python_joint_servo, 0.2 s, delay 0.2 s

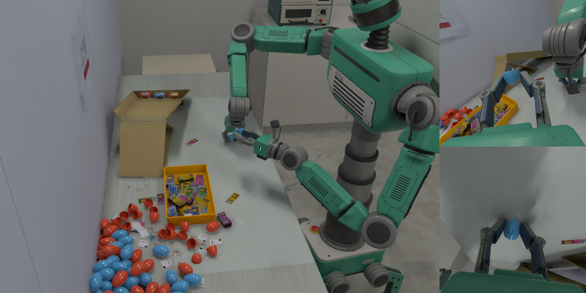R joints 89 37 61 110 72 86 -11, 428 -298 16, -1 -41 -91, 100 -1 0, 27. L joints 19 17 132 117 9 23 9, 477 -55 194, 64 -77 5, -76 -64 -14, 28. Torso joints 298. Base. Camera 898 1169 995, -23 -80 -55, -96 26 2
right.servo_j([1.550, 0.653, 1.062, 1.926, 1.261, 1.504, -0.200])
right.gripper.move(0.027)
left.servo_j([0.327, 0.296, 2.302, 2.042, 0.157, 0.393, 0.155])
left.gripper.move(0.028)
torso.move(0.298)
base.move(0.000, 0.000, 0.000)

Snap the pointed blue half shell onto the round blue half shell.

right.servo_j([1.566, 0.659, 1.067, 1.940, 1.274, 1.514, -0.201])
right.gripper.move(0.000)
left.servo_j([0.326, 0.297, 2.306, 2.042, 0.163, 0.392, 0.161])
left.gripper.move(0.023)
